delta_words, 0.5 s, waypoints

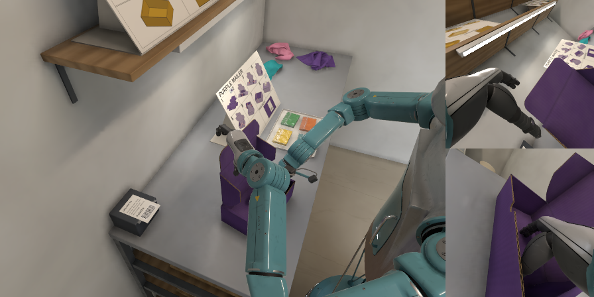R 151 872 647, -3 100 -1, -92 -3 -39, 96, tips 15 -11 122, 21 104 125, 4 106 125. L 7 562 583, -30 82 49, 31 57 -76, 96, tips 15 13 123, 21 -105 124, 4 -107 125. Base. Camera 1667, -1 68 73, 100 2 0

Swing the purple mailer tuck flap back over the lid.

R right 3 down 11 away 1 tipright 2 close 10t500503500i500502500m499498502 L right 12 down 38 away 47 tipaway 13 ccw 22 tipleft 4t500500500i500500500m500500500 B500500500
